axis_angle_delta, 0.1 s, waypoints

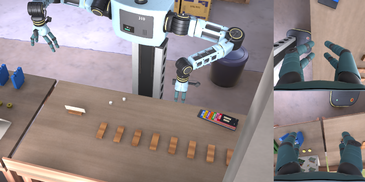R 388 -413 265, 0 0 -100, 0 100 0, 112, tips 19 -66 131, 19 66 131, -19 66 131, -19 -66 131. L 297 331 76, 0 1 -100, 98 18 0, 25, tips 19 21 132, 19 -21 131, -19 -21 131, -19 21 131. Base. Camera 1492 582 1352, -64 -27 -72, -39 92 0

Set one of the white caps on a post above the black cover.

right position: 0.0 0.0 0.0; rotation: 0.75 -0.66 0.07 0.1
left position: 3.2 -12.8 0.0; rotation: -0.08 0.00 1.00 8.9; gripper: 2.6; thumb: 0.0 0.0 -0.1; index: 0.0 0.0 0.0; middle: 0.0 0.0 0.0; ring: 0.0 0.0 0.0
base: 0.0 0.0 0.0
